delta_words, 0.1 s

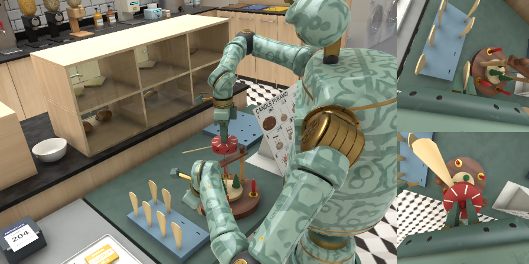R 47 586 1027, 0 100 0, 19 0 98, 17. L -61 702 834, -21 84 50, 62 -28 73, 2. Base. Camera 853, -3 48 88, 100 7 0

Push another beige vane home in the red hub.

R up 1 near 1 cw 8 close 17 L left 2 up 19 away 5 tipaway 6 ccw 3 tipright 7 close 2 B500500500
